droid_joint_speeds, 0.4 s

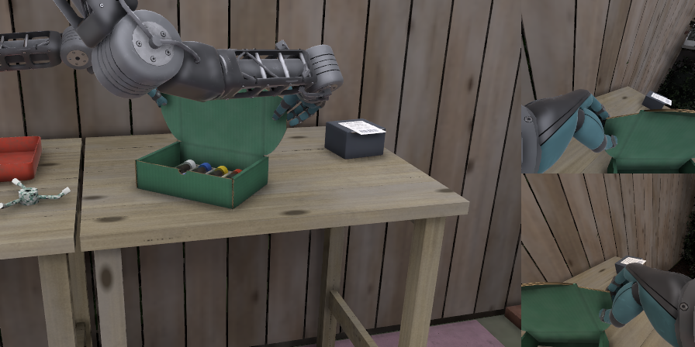R joints 16 26 -5 70 81 -58 -15, 587 -267 169, -7 71 -70, 99 13 4, 16, tips 15 31 124, 21 62 125, 4 62 125, -13 61 122. L joints -5 12 -35 106 -25 -45 96, 490 17 167, 39 -60 -70, -85 -52 -3, 14, tips 15 -31 125, 21 -59 126, 4 -61 126, -12 -61 122. Torso joints 560. Base. Camera -288 -1058 458, 67 65 -34, 70 -71 3

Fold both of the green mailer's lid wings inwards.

[0.00, 0.00, 0.00, 0.00, 0.00, 0.00, 0.00, 0.95, 0.000, 0.008, 0.000, 0.000, -0.014, 0.000, 0.000, -0.011, 0.000, 0.000, -0.014, 0.000, 0.00, 0.00, 0.00, 0.00, 0.00, 0.00, 0.00, 1.00, 0.000, -0.012, 0.000, 0.000, 0.013, 0.001, 0.000, 0.016, 0.000, 0.000, 0.014, 0.000, 0.000, 0.000, 0.000, 0.000]
